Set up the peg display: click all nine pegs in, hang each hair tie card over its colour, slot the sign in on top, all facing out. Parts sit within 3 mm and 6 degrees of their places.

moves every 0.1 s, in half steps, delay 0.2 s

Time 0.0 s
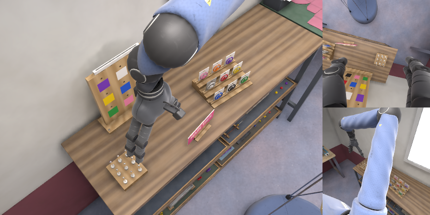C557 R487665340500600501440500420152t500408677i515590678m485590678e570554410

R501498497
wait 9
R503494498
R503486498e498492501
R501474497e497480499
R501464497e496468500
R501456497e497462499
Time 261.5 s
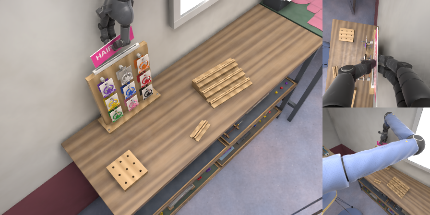C557 R448664423469595490432485572000t500489676i515508678m485509678e582591446

R501498496502500501500
hold
hold
hold
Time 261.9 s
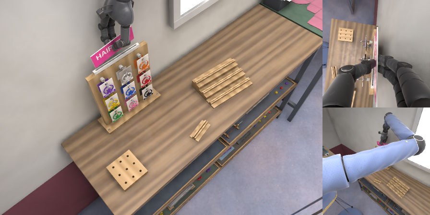C557 R448665423469594491433484572000t500489676i515508678m485509678e582591446

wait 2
R499508502496506495500e491490496
R500516507491510492500e482480495
R498514506e488480497
R499506502e496484499
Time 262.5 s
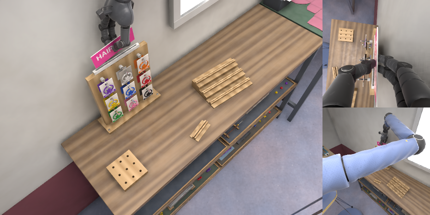C557 R449667424471595489435489575000t500489676i515508678m485509678e580589446

R502504497e497488501
R502500497e497488501
R502500494e496494499
Re496500499
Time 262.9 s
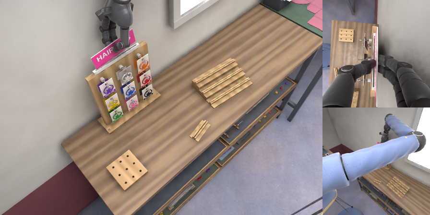C557 R448669425472595489435490576000t500489676i515508678m485509678e581585446

R502500494i500482492m500483491
R503500495
hold
hold
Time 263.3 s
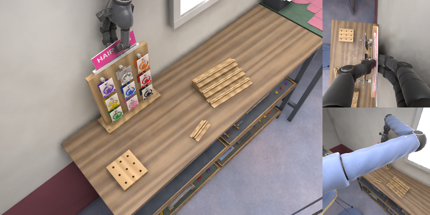C557 R449669425472595489435490576000t500489676i515508678m485509677e581585446

R501498496
R499498497
hold
hold
hold
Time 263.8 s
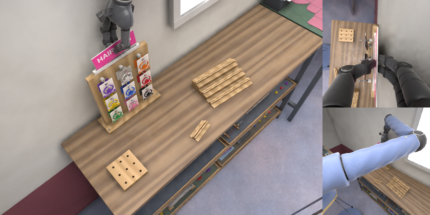C557 R449670425472595489435490576000t500489676i515508678m485509677e581585446

R499502497495500504500
R499506497490498508500
R503508499492498509500
R502504501494500508500
R503506499496500507500
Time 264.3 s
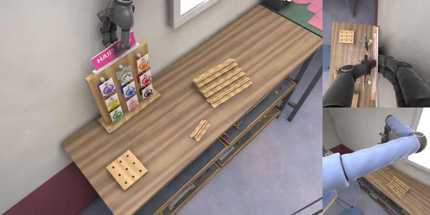C557 R448671425469594484435491576000t500489676i515508678m485509677e584588447

R502508497495500504500
R502508497
R501508496499500502500
R501506496
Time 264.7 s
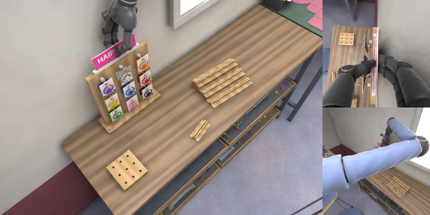C557 R449673425465592481435491576000t500489676i515508678m485509677e587591448

R501504496
hold
hold
hold
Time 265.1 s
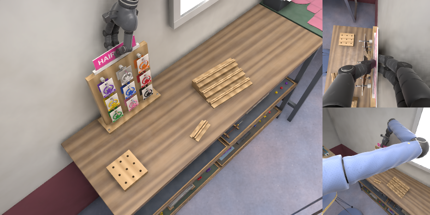C557 R449674425465592481436491576000t500489676i515509678m485509677e588592448

Rt500512494i500491496m500491496
Rt500499500i500499500m500499500
Rt500498500i500501500m500501500
Rt500498500i500503500m500503500
Rt500497500i500504500m500504500
Rt500494500i500508500m500507500
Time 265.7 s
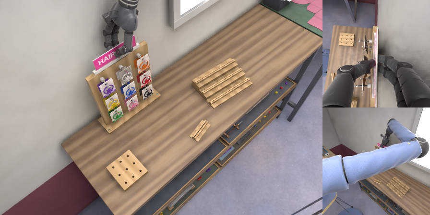C557 R449675425465592481436491576002t500486676i515510678m485511677e588592448

Rt500495500
Ri500504500
hold
Rm500501501
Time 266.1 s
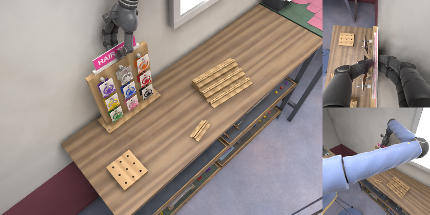C557 R449675425465592481436491576014t500481676i515517678m485517677e588592448

hold
hold
R501486496t500496500i500505500m500504500
R503470495t500487501i500513500m500512500
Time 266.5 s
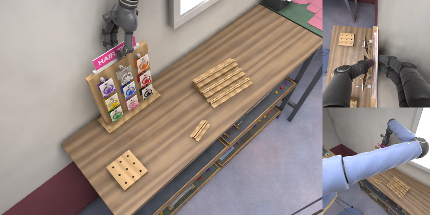C557 R449675425465592481436491576014t500481676i515517678m485518678e588592448

R506452492t500482501i500518500m500517500
R512442486t500486500m500514500e505470503
R528438466
R546442446
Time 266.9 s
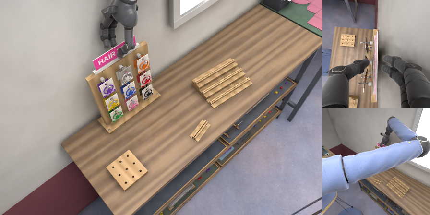C557 R450667424464591481436491576046t500465677i515533678m485533678e589588449

R560452432
R564460427
R559472434e534494511
R547480445e523494508
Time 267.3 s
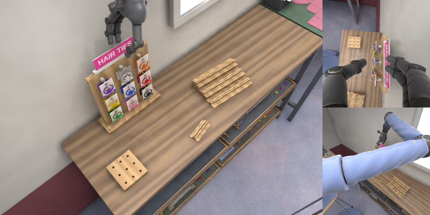C557 R461657412464591482436490576051t500462677i515536678m485536678e597585452

R531486461e516496506
R521492473
R510496485
hold
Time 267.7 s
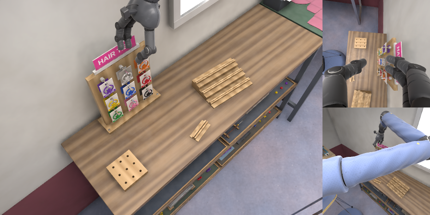C557 R468654403464591481436490576051t500462677i515536678m485536678e601584453

hold
hold
hold
hold
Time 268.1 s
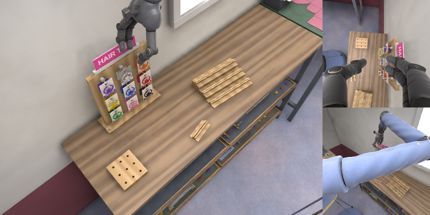C557 R469654403464591481436491576051t500462677i515536678m485536678e601584453

hold
hold
hold
hold
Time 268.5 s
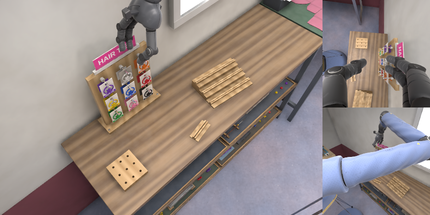C557 R469654403465592481436491576051t500462677i515536678m485536678e601584453

hold
hold
hold
hold
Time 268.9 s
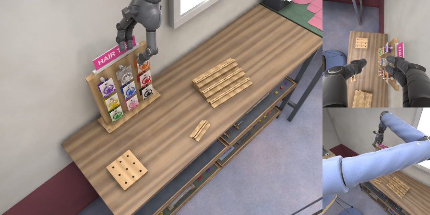C557 R469654403465592481436491576051t500462677i515536678m485536678e601584453

hold
hold
hold
hold
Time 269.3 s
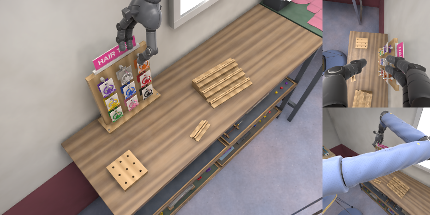C557 R469654403465592481436491576051t500462677i515536678m485536678e601584453

done
